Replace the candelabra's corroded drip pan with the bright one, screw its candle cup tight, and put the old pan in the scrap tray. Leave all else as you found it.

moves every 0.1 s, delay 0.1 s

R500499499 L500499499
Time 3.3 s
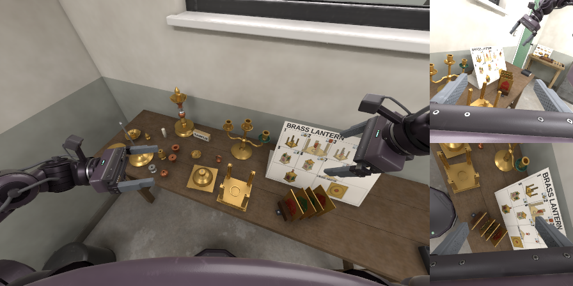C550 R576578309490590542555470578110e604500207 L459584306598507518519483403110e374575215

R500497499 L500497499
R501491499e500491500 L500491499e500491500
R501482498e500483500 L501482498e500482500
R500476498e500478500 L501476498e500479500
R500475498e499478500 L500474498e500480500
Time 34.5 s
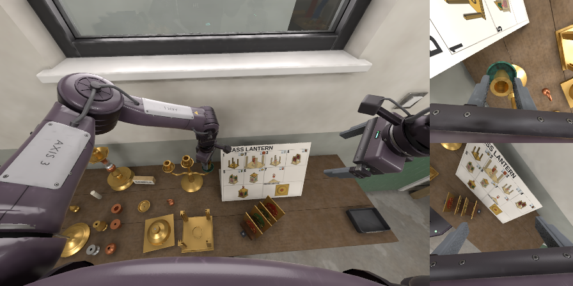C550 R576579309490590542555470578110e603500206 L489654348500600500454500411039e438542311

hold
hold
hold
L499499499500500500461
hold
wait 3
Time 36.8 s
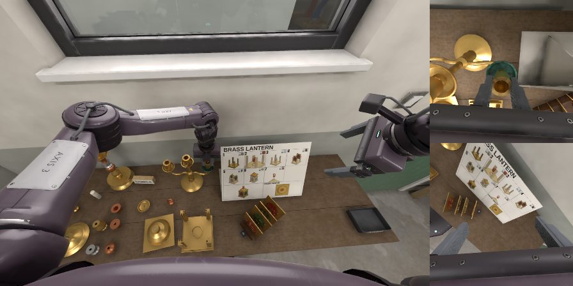C550 R576578309490590542555470578110e603500206 L490653348500600500600500508028e432556311

L498499499501449500500e501500500
L498499499500449500500e502502500
L498499499500449500500e502500500
L498499499501449500500e501500500
L498499499500449500500e502500500
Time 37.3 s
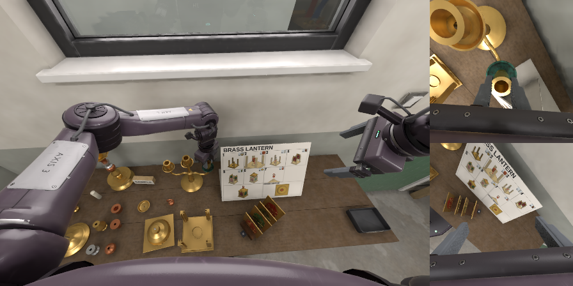C550 R576579309490590542555470578110e603500206 L490653348500600500549500587028e431556311

L498499499500449500500e504498501
L498499499500449500500
L498498499500449500500e500501499
L498498499500448500500e502497500
L498498498500449500500e504497502
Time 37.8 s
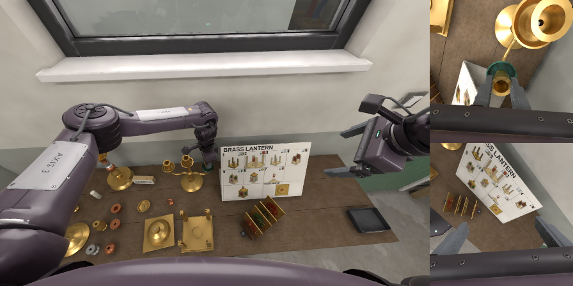C550 R576578309490590542555470578110e603500206 L489653348500600500456500590028e431557310

L498499498500449501500e503499500
L498499498500449501500e503501500
L498499498500461500500
L498499498500481500500
hold
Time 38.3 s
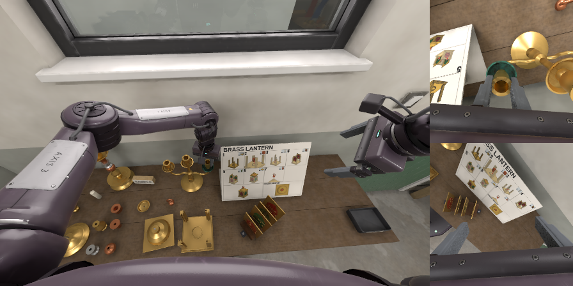C550 R576578309490590542555470578110e603500206 L489652348500600500402500521028e431556310

hold
hold
L499487498e501489500
L499476497500502500500e502477503
L502478494500506500500e502481501
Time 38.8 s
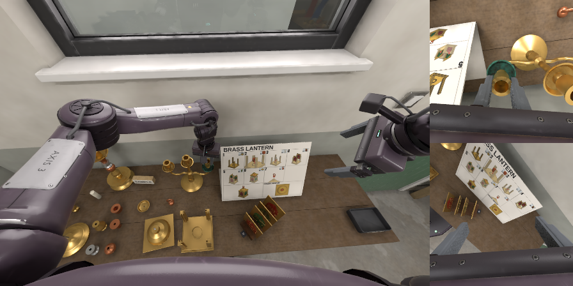C550 R576578309490590542555470578110e603500205 L489649348500600500401500516028e431555310

L505488489500511500500e503489501
L507500484500515500500
L508508483500517500500
L509512483500517500500
L508512482500518500500
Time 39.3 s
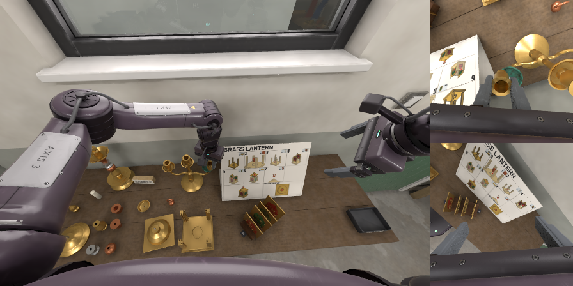C550 R576578309490590542555470578110e603500206 L493647341500600500408500540028e431550311

L508512481500518500500
L509512482500518500500
L509512482500518500500
L508512482500518499500
L508512482500518499500
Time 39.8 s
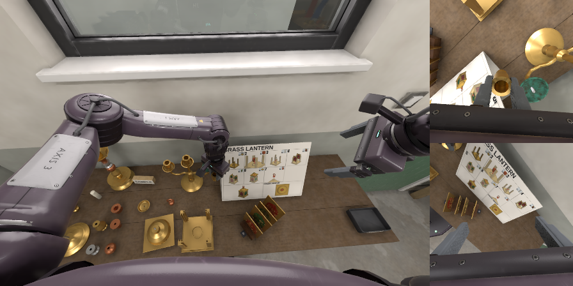C550 R576578309490590542555470578110e603500206 L498654332500600500428500569028e435552311

L508512482500517500500
L508512482500517500500
L509512482500518500500
L508512482500518500500
L508511482500518500500
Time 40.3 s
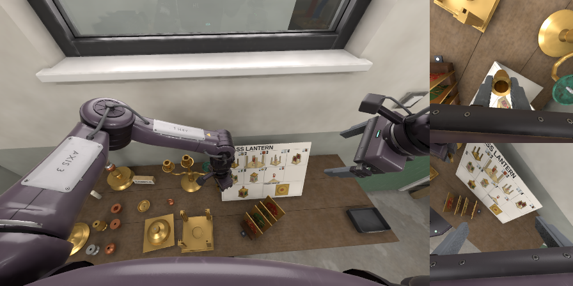C550 R576578309490590542555470578110e603500206 L503662322500600500455500589028e440555311

L508512482500518500500
L508512482500518500500
L509512483500517499500
L509512483500517499500
L508512482500518500500
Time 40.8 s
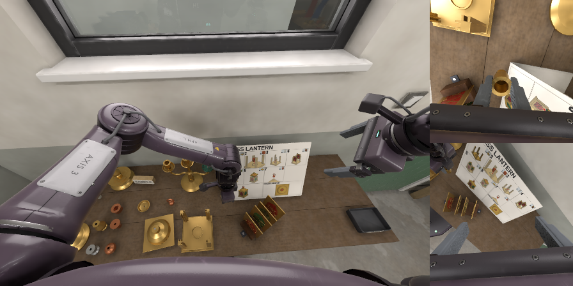C550 R576578309490590542555470578110e603500206 L508669313500600500487500599028e446558311

L508513483501518500500
L506517487501517500500
L504521490500517500500
L502523493500515500500e508519495
L500523496500512500500e502524494
